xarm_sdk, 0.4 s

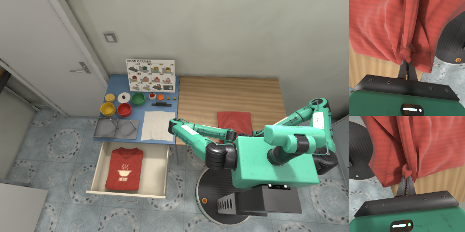R 339 -102 233, 28 0 -96, 96 0 28, 3. L 344 109 232, 30 1 -96, -96 0 -30, 4. Base. Camera -183 401 1625, 45 7 -89, 6 -100 -5
right.set_servo_cartesian([339.2, -101.6, 232.8, 163.5, -0.1, 90.3])
right.set_gripper_position(26)
left.set_servo_cartesian([343.6, 108.6, 232.2, -162.8, 0.3, -89.7])
left.set_gripper_position(33)
base.move(0.0, 0.0, 0.0)

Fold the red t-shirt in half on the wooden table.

right.set_servo_cartesian([317.4, -101.5, 217.9, 158.3, -0.1, 90.4])
right.set_gripper_position(0)
left.set_servo_cartesian([322.5, 109.2, 216.8, -157.5, 0.5, -89.6])
left.set_gripper_position(0)
